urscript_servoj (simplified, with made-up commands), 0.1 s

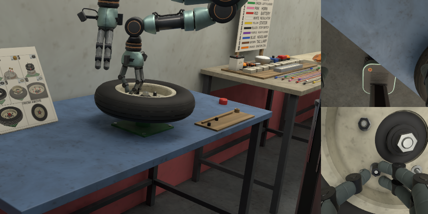R joints 33 2 46 2 -79 -150, 576 -260 149, 0 1 -100, -85 52 0, 10, tips 0 -14 146, 12 13 146, -12 13 146. L joints 49 -15 46 -10 -96 101, 638 90 314, 0 0 -100, 0 -100 0, 126, tips 0 75 145, 12 -74 147, -12 -74 147. Torso joints 939. Base. Camera 506 1303 528, -3 -96 -27, -100 1 9
right: servoj([0.5735, 0.0404, 0.8031, 0.0395, -1.3746, -2.6186])
right: rq_move(235)
right: set_thumb([0.000, -0.014, 0.146])
right: set_index([0.012, 0.013, 0.146])
right: set_middle([-0.012, 0.013, 0.146])
left: servoj([0.8561, -0.2647, 0.8015, -0.1740, -1.6728, 1.7557])
left: rq_move(0)
left: set_thumb([0.000, 0.075, 0.145])
left: set_index([0.012, -0.074, 0.147])
left: set_middle([-0.012, -0.074, 0.147])
set_torso([0.939])
set_base([0.000, 0.000, 0.0000])

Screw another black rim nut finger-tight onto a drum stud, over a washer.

right: servoj([0.5850, 0.0393, 0.7622, 0.0384, -1.3480, -2.9247])
right: set_index([0.012, 0.012, 0.146])
set_base([0.000, 0.000, -0.0001])
